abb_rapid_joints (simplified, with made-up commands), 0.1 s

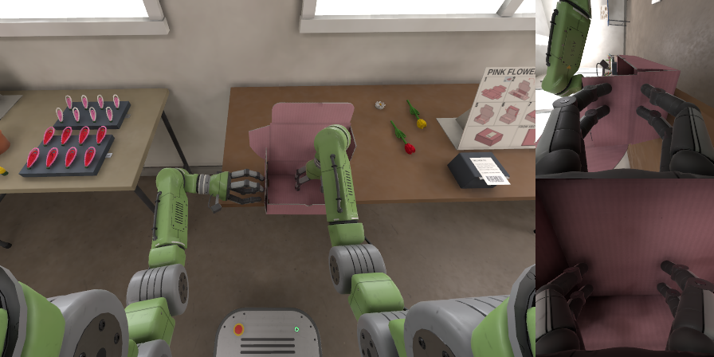R joints -4 3 39 69 47 -130 -39, 561 -166 779, 14 1 -99, 1 100 1, 101, tips 19 -58 147, 18 59 147, -18 58 147, -18 -58 147. L joints 11 -11 53 47 121 -123 -51, 488 27 859, 2 -98 -19, 0 19 -98, 39, tips 19 29 145, 18 -26 145, -18 -30 145, -18 26 145. Torso joints 631. Base. Head 0 55. Camera 103 1 1467, 57 0 -82, 0 -100 0
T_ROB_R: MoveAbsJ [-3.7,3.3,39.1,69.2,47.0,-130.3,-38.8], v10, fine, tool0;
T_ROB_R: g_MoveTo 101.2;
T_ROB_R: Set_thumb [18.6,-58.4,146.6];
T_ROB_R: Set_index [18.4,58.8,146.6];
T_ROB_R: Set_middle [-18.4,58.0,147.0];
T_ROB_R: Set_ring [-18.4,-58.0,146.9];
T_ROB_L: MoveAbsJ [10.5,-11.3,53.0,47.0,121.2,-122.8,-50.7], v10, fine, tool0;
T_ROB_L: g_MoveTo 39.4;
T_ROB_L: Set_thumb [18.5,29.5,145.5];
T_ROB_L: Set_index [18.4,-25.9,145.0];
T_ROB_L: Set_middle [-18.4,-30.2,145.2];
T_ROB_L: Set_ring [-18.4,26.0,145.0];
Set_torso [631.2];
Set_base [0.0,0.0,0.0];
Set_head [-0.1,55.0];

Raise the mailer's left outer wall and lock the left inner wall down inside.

T_ROB_R: MoveAbsJ [-3.8,2.8,38.0,69.9,45.8,-128.5,-40.1], v60, fine, tool0;
T_ROB_R: g_MoveTo 86.5;
T_ROB_R: Set_thumb [18.6,-51.6,147.6];
T_ROB_R: Set_index [18.4,50.8,148.3];
T_ROB_R: Set_middle [-18.4,58.3,146.9];
T_ROB_R: Set_ring [-18.4,-58.4,146.9];
T_ROB_L: MoveAbsJ [7.4,-13.4,55.2,51.0,113.9,-117.8,-49.7], v200, fine, tool0;
T_ROB_L: g_MoveTo 21.3;
T_ROB_L: Set_thumb [18.5,34.4,146.5];
T_ROB_L: Set_index [18.4,-34.9,146.0];
T_ROB_L: Set_middle [-18.4,-34.2,146.2];
T_ROB_L: Set_ring [-18.4,34.0,146.0];
